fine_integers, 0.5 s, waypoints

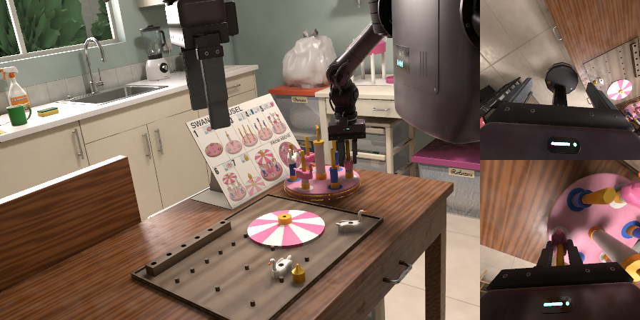R 66 -680 86, 0 1 -100, 97 -25 0, 27. L 444 159 478, 0 0 -100, 21 -98 0, 110. Base. Camera 424 702 586, -1 -95 -31, -99 6 -13
6558,-67954,8561,-24800,-19183,-41,2726,44414,15929,47772,-31207,-3287,38,11000,0,0,0

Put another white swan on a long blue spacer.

6564,-68115,8463,-24726,-19413,40,4626,44382,15931,47816,-31272,-3085,-53,11000,6,-5,2
